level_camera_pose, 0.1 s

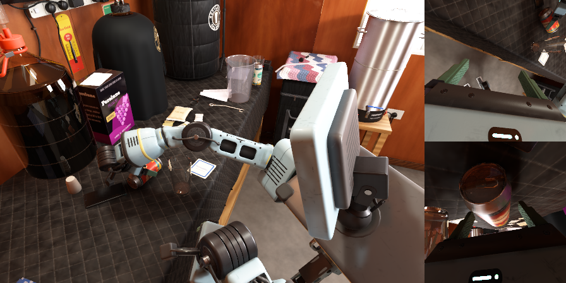R -278 743 781, 33 76 55, -86 0 51, 96. L -39 572 315, -31 86 41, 22 -36 91, 110. Camera 789, 0 61 79, 100 0 0
R431686445533576555414500551096 L490643329469586541522464591110

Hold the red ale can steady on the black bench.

R431689446533576555414500551096
